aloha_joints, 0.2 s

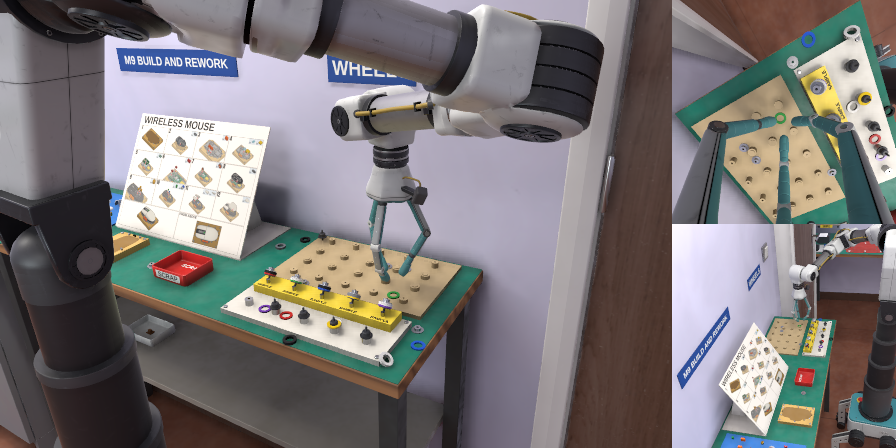R joints 65 47 -94 114 65 -77 -56, 486 -178 65, -1 0 -100, -58 82 1, 27, tips 0 -20 199, 17 10 200, -17 10 200. Torso joints 487. Camera -267 -622 545, 73 55 -40, 58 -81 -5
[1.129, 0.827, -1.635, 1.982, 1.134, -1.347, -0.969, 0.15, 0.000, -0.020, 0.199, 0.017, 0.010, 0.200, -0.017, 0.010, 0.200, 0.487]

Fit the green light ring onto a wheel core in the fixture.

[1.111, 0.812, -1.642, 1.942, 1.114, -1.323, -0.983, 0.15, 0.000, -0.020, 0.199, 0.017, 0.010, 0.200, -0.017, 0.010, 0.200, 0.487]
